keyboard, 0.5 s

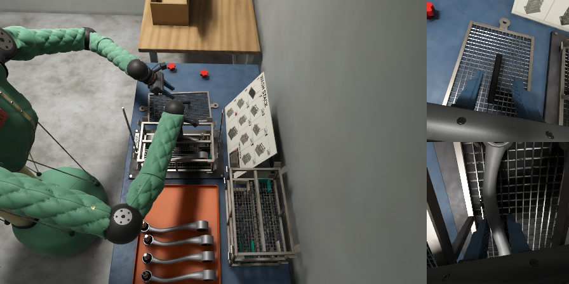R -103 1172 747, 0 100 -1, 19 -1 -98, 27. L -139 1102 965, 66 75 6, 10 -1 -99, 45. Base. Camera 1221, 5 85 53, 100 -5 0

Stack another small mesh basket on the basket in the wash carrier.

R> d4 r88 s5 q1 z18
